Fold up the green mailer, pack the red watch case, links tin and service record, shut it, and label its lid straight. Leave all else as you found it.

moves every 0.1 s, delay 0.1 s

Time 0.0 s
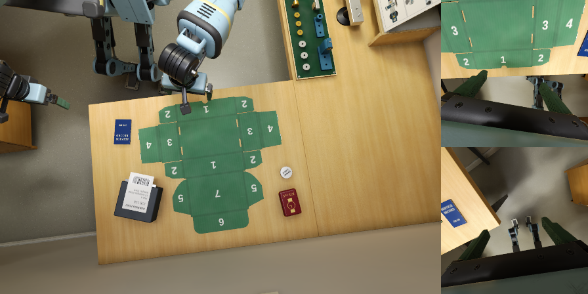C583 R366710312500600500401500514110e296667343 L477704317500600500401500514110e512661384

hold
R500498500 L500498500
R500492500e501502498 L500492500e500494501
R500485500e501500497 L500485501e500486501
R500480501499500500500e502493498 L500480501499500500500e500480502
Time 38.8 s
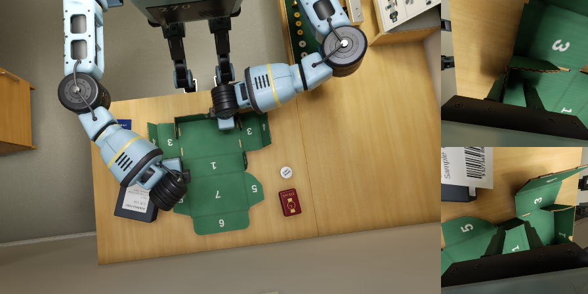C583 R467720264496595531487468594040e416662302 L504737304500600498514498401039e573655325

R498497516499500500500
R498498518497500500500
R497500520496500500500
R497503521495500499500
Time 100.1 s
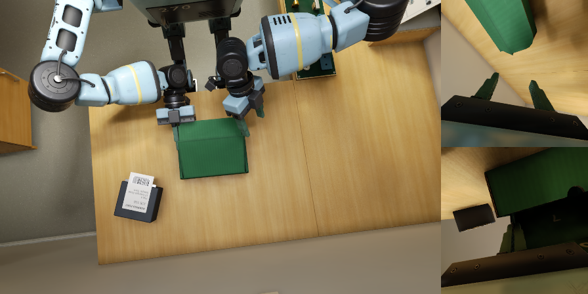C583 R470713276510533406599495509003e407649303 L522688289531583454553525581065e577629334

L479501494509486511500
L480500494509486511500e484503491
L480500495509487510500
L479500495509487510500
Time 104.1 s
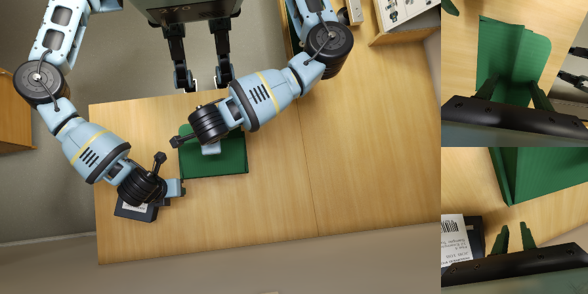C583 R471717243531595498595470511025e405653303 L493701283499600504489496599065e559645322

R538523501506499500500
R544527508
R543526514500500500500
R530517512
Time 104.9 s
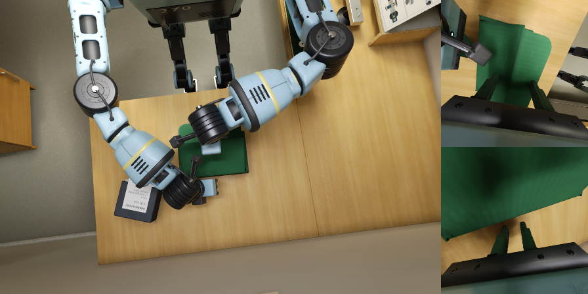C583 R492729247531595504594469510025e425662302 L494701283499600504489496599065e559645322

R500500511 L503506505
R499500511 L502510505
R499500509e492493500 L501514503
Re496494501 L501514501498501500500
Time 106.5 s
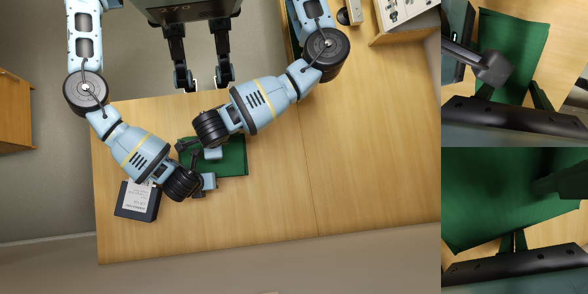C583 R492729252531595503595469510005e421659302 L495713278501600492490508599065e560650322

L500507502492499500500
L500508503494499500500e506498502
L500507504497500500500e502497501
L500506503
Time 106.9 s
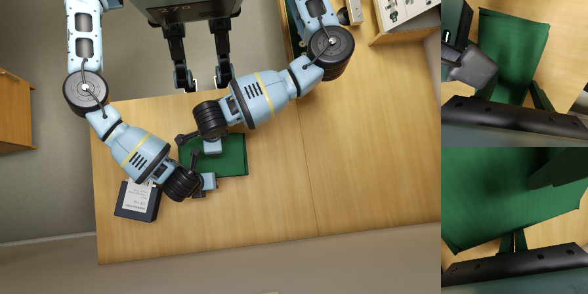C583 R492729252531595504595469510005e421659302 L495716280501599484490516598066e562649322

hold
hold
hold
L500496500
L499490499503501500500
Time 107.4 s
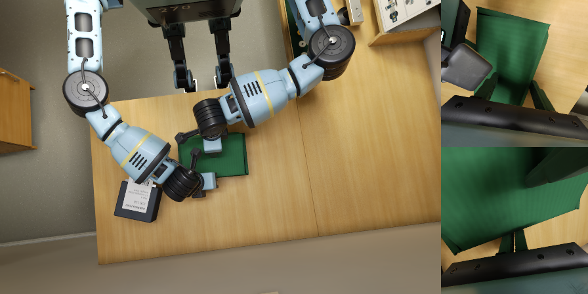C583 R492729252531595504595469510005e421659302 L495716280501599484490516598065e562649322

L500488496506501501500
L500490493509500501500
L501492492510500501500
L500494492508500501500
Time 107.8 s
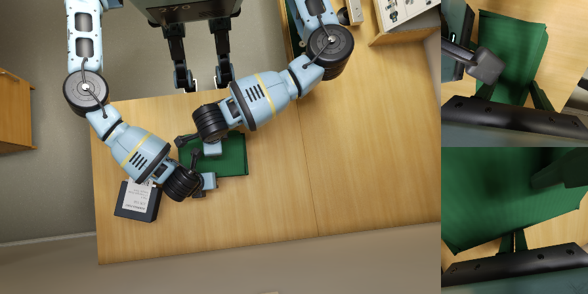C583 R492729252531595503595469510005e421659302 L495711279500600495491505599065e559649322

L500497494504500500500
hold
L500500498
hold
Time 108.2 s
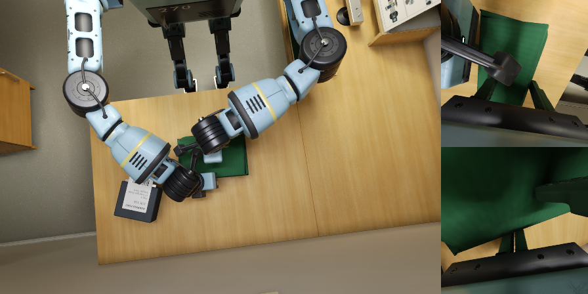C583 R492729252531595503595469510005e421659302 L495710277500600501491499600065e557649321

hold
L501502495501500501500
L501504492
L501505491
L501506492
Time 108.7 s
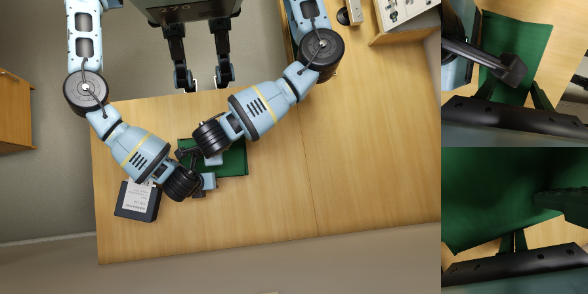C583 R492729252531595503595469510005e421659302 L495711275499600503491497600065e556650321

L501507494493499499500
L500508497488499498500
L500508500488499499500
L500507503490500499500
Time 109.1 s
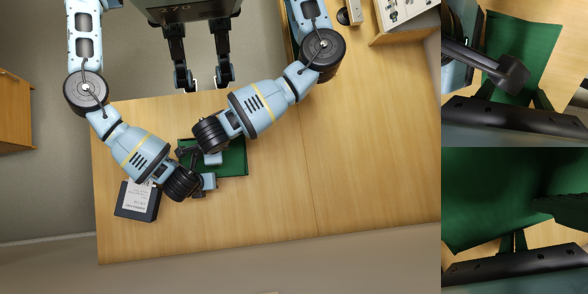C583 R492729252531595504595469510005e421659302 L495714275501600491491509599065e559650321

L500506504493500500500
L500507504497500500500
L500505503
L500504502
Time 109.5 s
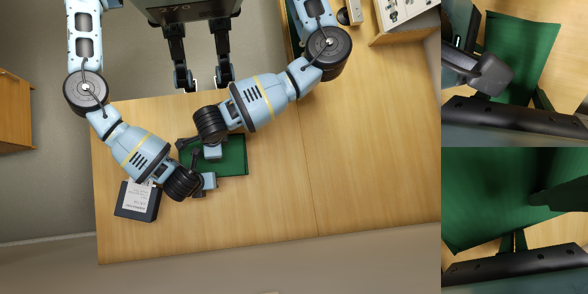C583 R492729252531595504595469510005e421659302 L495716276501599484491516598066e561649322

hold
hold
R498491496500500500540 L499502507507500501520
R495480492500500500540 L499502512513500501500
R486471494500500500540 L499504512516500502500
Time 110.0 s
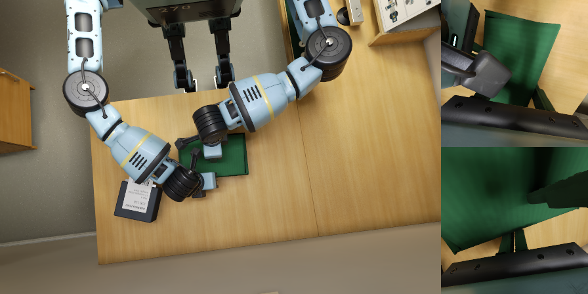C583 R492726251531595504594469510015e421657302 L495716278501599489491511599073e560650322

R477468498500500500500 L499506507517500502500
R473466500 L499508504515500501500
R473465501 L499510504512500501500
R472466501 L499512503507500501500
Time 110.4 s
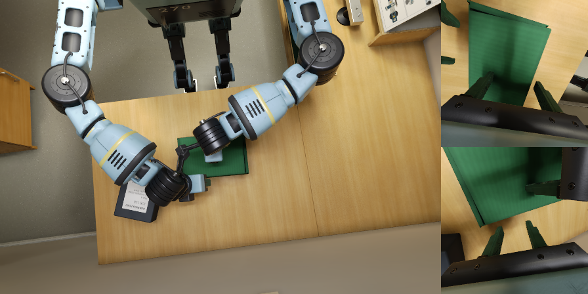C583 R482713250531595503594469510047e409649303 L495717280499600509490491599086e556654320

R477468501500500499500 L500515503
R499481502499500492500 L500516504
R523492502498499485500 L500514504
R534497502498500482500 L500504504
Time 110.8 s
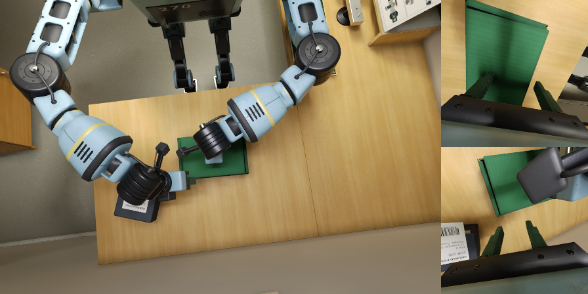C583 R478701252538592502592462511047e401646304 L495717280499600509490491599086e556654320

R534494502497501481500 L502494504505502501500
R531490503497502481500 L512488503501505505500
R530487505497503481500 L522485501496508510500
R528487505498504481500 L528487500494510512500
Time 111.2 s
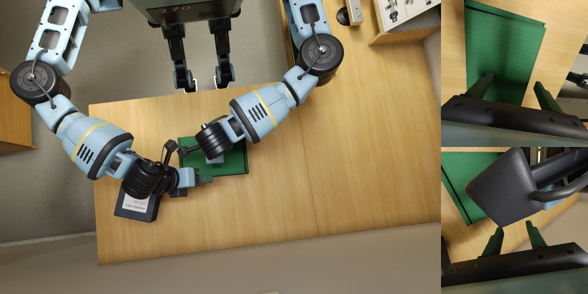C583 R492698253563578498578438511047e398652304 L498714281495599509496490599086e565653323

R526487503498504481500e491511501 L529489500493511512500
R522486501498505482500 L528489499493511512500
R519484500499507482500 L528489499493511511500
R516482500499508482500 L528488500492510511500
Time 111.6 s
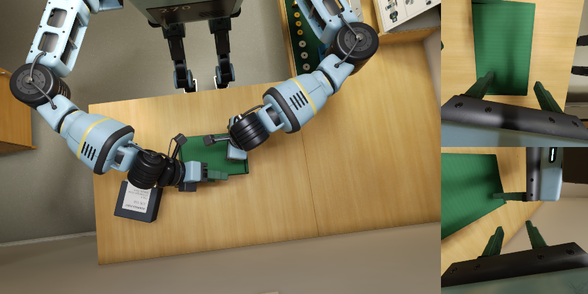C583 R504691254583555489556418508047e394656304 L512709280476597501515503599086e583655331

R514482499499509483500 L526489500492509511500e533504523
R510483497500510484500 L517493500496506506500
R507483496500510485500 L506498500499502502500
R502485495501511485500
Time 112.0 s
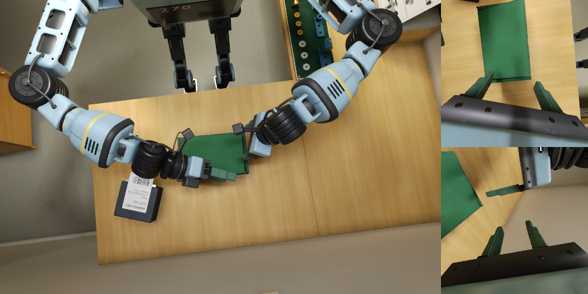C583 R508684253590536477538407502047e391659305 L519705280466594497523512597086e592656337

R500486494501512486500 L499501500
R500491496501508492500
hold
hold
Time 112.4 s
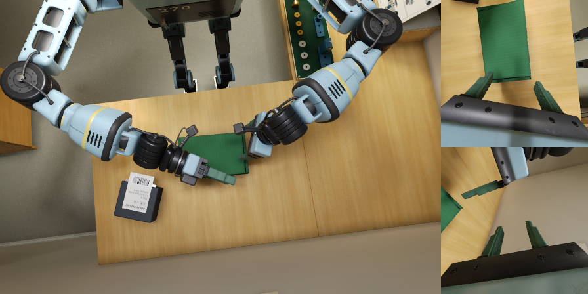C583 R508679251591522465523403497047e391654306 L519706281466594497523512597086e592656337

hold
hold
hold
R498496497501506495500
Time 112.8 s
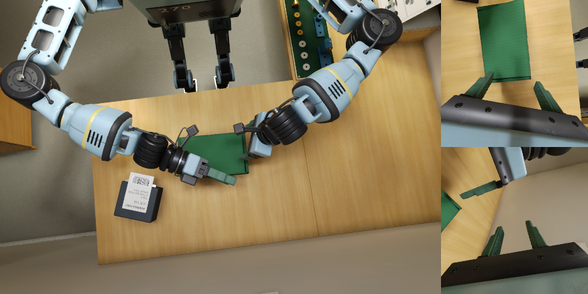C583 R508679251591522465522403496047e391654306 L519706280466594497523512597086e592656337

R494491494502512489500
R490489492502515488500
R487494491503516490500
R483497491503517492500
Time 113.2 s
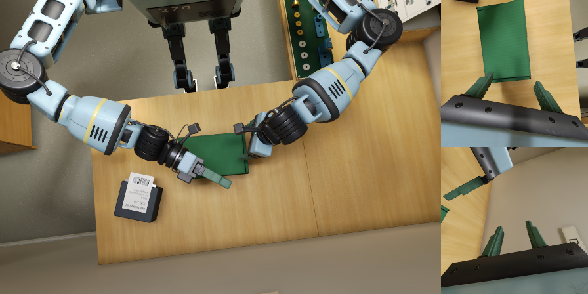C583 R504676248585510448506401491047e393640307 L519706281466594497523512597086e592656337

R480500491504517493500
R478502492505517494500
R476504494505518495500e495501501
R473507496505518496500e491509500
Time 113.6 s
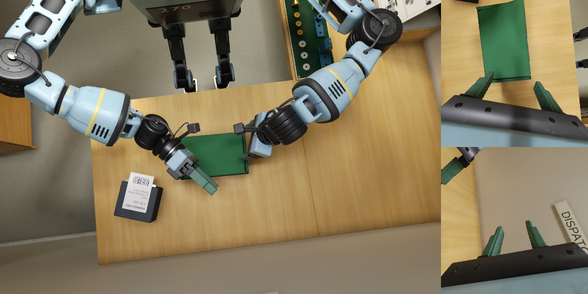C583 R495676245569507428494401484047e393636309 L519706280466594497523512597086e592656337

R471511497506518497500e490506501
R470512499506518499500
R469516501507518500500e493504501
R467516504507518501500e491507501
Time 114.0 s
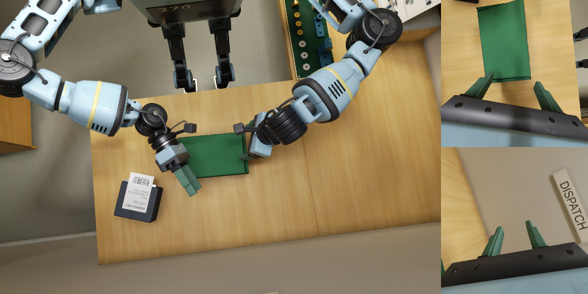C583 R482682244548513413486403478047e389638309 L519706280466594497523512597086e592656337

R466517506507517502500
R465518509507517504500
R464519512507517505500
R464518514507517506500e497495502
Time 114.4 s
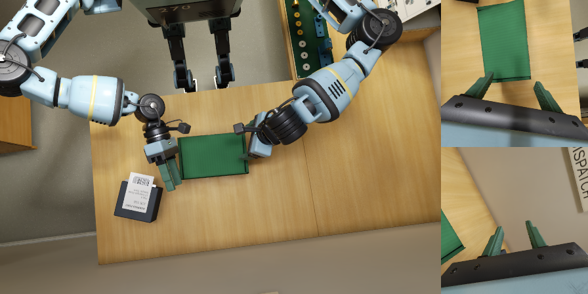C583 R464691249520526406485406471047e386639310 L519706280466594497523512597086e592656337

R464518517508516507500
R464516519508515507500e493504502
R463517521508515508500e490510501
R463515524508515510500
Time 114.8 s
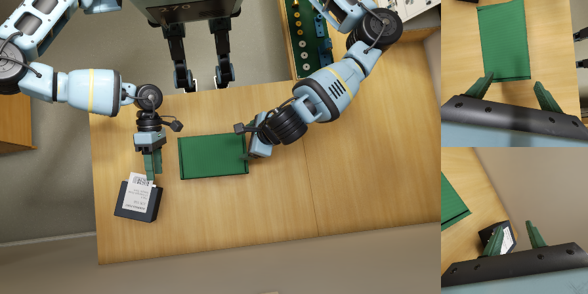C583 R450697257498537407488408464047e383640311 L519706280466594497523512597086e592656337

R466515524508513510500
R479520515505508506500
R492531505
R500535499500501500500e511520491
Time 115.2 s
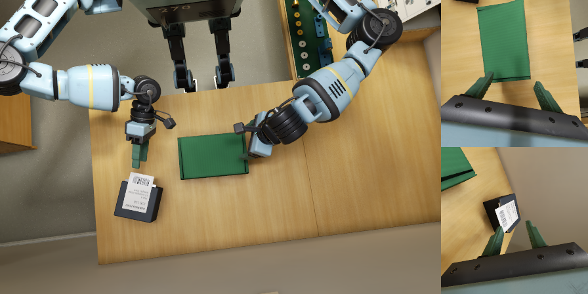C583 R440707264483543411492410458047e382645310 L519706281466594497523512597086e592656337

R501532499e512517492
R501519500
hold
hold
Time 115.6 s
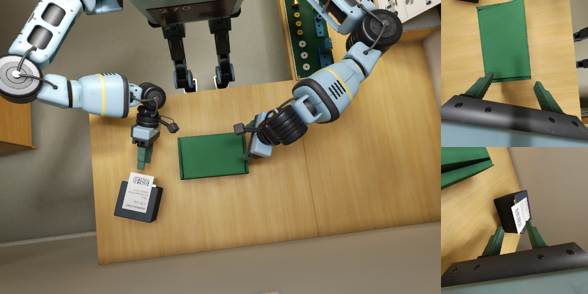C583 R440715264482543411491410458047e385649308 L519706280466594497523512597086e592657337

hold
R508499505506496498460 L508507503495494499460
R515497510512493496460 L516513506490488498460
R518495512514491496460 L516517508488485498460
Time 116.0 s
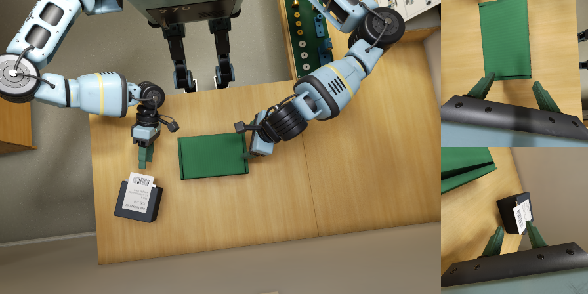C583 R445715266490553416491415448047e383647309 L523709282469594484512521597059e597657341

R518495512514491496500 L509519507488485498460
R517496512514491495500 L501523505489485498460
R516497511514491495463 L495522502490486498469
R517497511514491496500e493488506 L495513501493491499500
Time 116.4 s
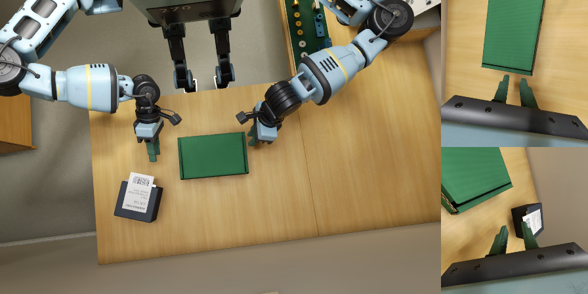C583 R451713271503568427494427432015e379643312 L524718284476590465494535593008e601660345

R517496511514491496500
R518496512514491495500
R517501512514491495500 L501503500
R516504509514491496500
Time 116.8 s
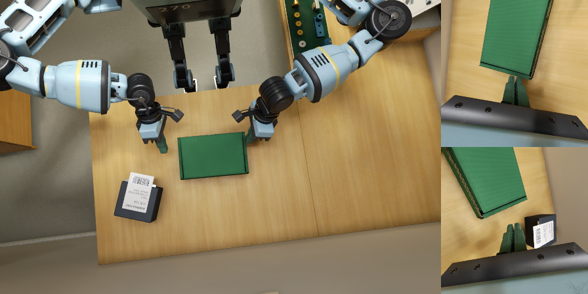C583 R459712276517581444499443418003e377640314 L523719284477589462492538592003e601660345

R514509508514491496500
R511514506514492495500
R507517504513492495500
R504512502508495497500
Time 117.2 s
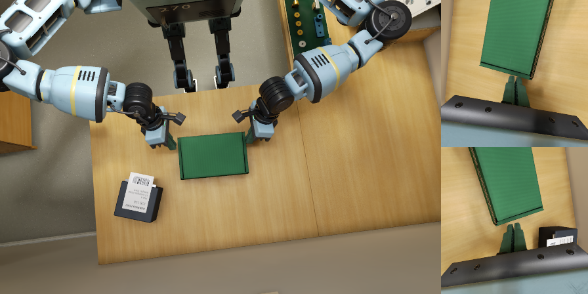C583 R464717279528589464507461408003e376643314 L523719284477589462492538592003e601660345

hold
hold
hold
hold
hold
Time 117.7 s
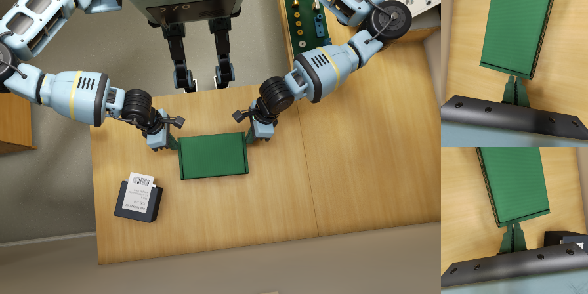C583 R464719279529590467508463407003e376643314 L523719284477589462492538592003e601660345

R504500500 L495500500
R509500500 L491500500
R509500500 L492500499
R506500500e508496497 L494500499
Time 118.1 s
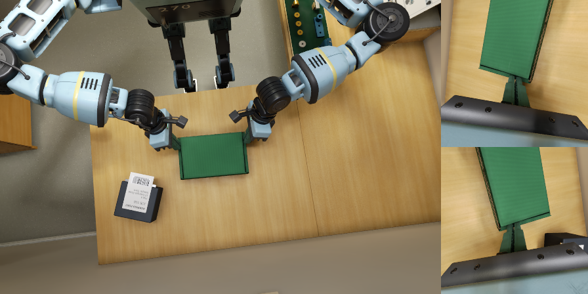C583 R466719279529590467508463407003e379643312 L521719284478590462492538592003e599660343

R505499501 Le498499497
L495499501
R504496500 L495495499
R504498501 L495499500
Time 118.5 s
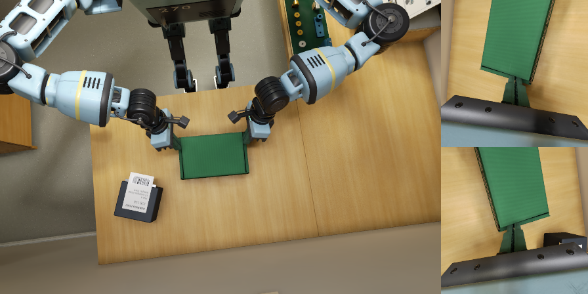C583 R467718279528590466508463407003e380641312 L521718284479590461491538592003e599660343

R504495500 L495497500
R504495500 L495496500
L495497500
hold
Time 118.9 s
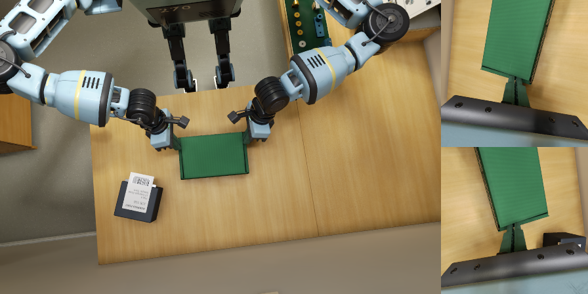C583 R467717279528590466508463407003e380641312 L521717283479590462492538592003e599659343

hold
R494500500500499498532 L505499501500501502532
R485502498500499497500 L514501501500501503500
R484513493501497492500 L517512496499503508500
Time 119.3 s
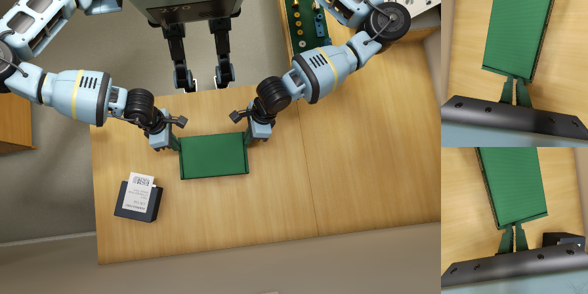C583 R464717278530589466508463408021e376642314 L524717284477590462492537592022e601660345

R492522489501494486500 L510522490498506514500
R500526486501493484500 L503527487498507516500
R507523488501493484500 L497523486498506516500
R510514493501496490500 L492513491499504510500e499511500
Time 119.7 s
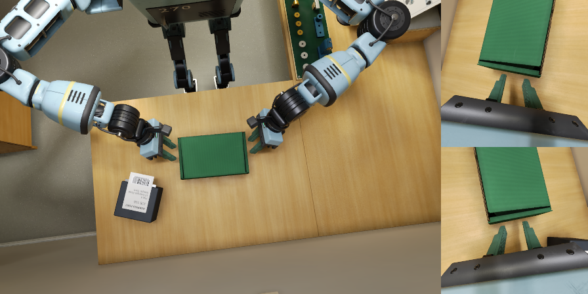C583 R464728273553580473509463408035e368653317 L525728278453580464492537593035e606670351

R509504498 L491504496e496502495
R507499501 L493499499e497498496
R504499502500500499500
L495500501500500501500
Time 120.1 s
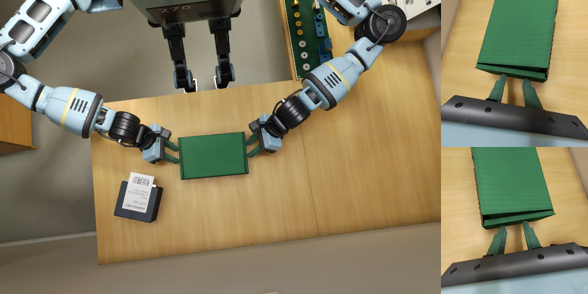C583 R465728273554580473508463408035e369655316 L524729278452580464492537592035e605670350

hold
hold
hold
R504496500504500500500 L496495499504500501500
R505491498508500500500 L495491498508500502500
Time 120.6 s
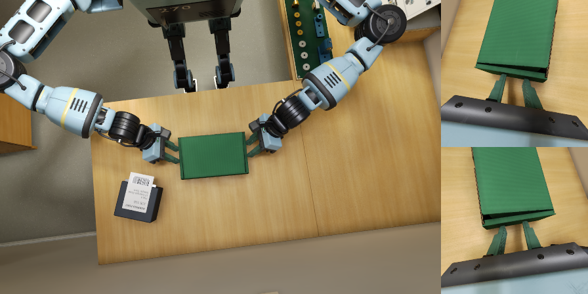C583 R465728273554580473508464407035e370654316 L524729278452580464492536593035e604670349

R505489496511500500500 L495490496511500502500
R505490495514500500500e511495494 L496490495514501502500
R505489494516500501500 L496489494515501503500
R505489494516500501500 L496490494516500503500
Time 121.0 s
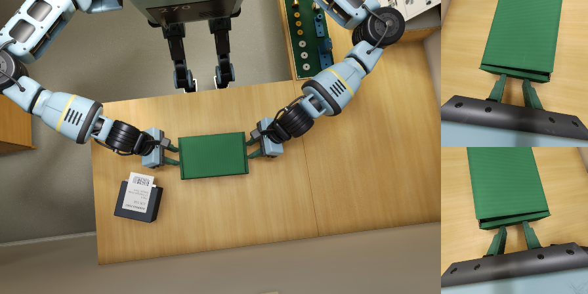C583 R465724270552584488509481402035e373652313 L524724276451585479492520598035e600667344

R505491494517500500500 L496491493517500503500
R504490493517500500500 L496490492517500503500
R504491493517500501500 L496491492516500502500
R504492493516500501500 L497491492515500502500
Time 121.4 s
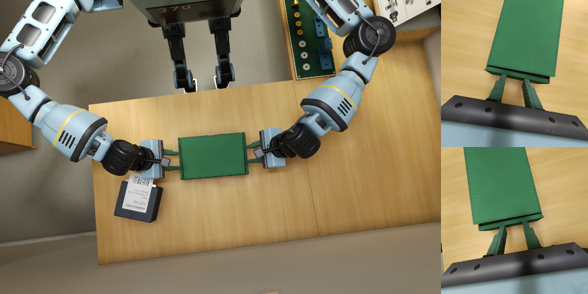C583 R466720267551586509509505401035e381655310 L523720272448586500491495600035e592667337

R502494492515500501500 L500494492515500502500
R501494492514500501500 L501495492515500501500
R501494491514500501500 L500495492514500501500
R501495491513500501500e528505491 L500495491513500501500
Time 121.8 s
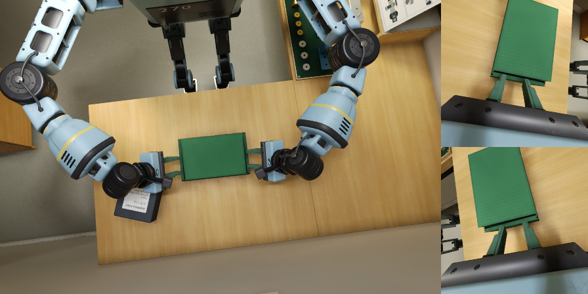C583 R467717264549582528509527404035e391659306 L523718269447583519492473596035e580667329

R501496492512500501500e530504491 L501497491513500501500
R501496493511500501500 L501497493511500501500
R500498495507500501500 L500498496506500501500
hold
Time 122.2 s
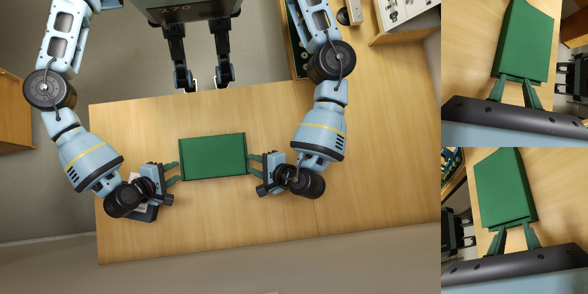C583 R467715260549577542508544410035e402661303 L523716265445577532492457590035e567667323

hold
hold
R497500502493500501500 L503499502494500497500
R495499505487500503500 L506498505488500495500
